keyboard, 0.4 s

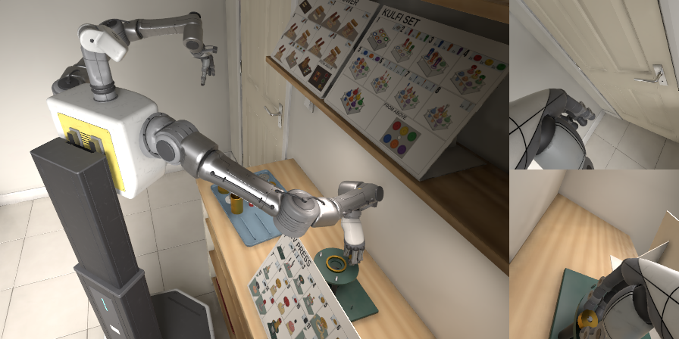R 347 966 806, -1 100 0, -2 0 -100, 18, tips 16 32 134, 26 67 135, 6 65 135, -11 46 60. L -206 595 1514, 0 100 0, -16 0 -99, 104, tips 9 10 133, 25 -112 135, 6 -113 135, -11 -113 131. Base. Camera 1083, 0 59 81, 100 -1 0

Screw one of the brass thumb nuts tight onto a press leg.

R> q1 x13 thumb -1 -23 7 index 2 11 3 middle 1 9 4
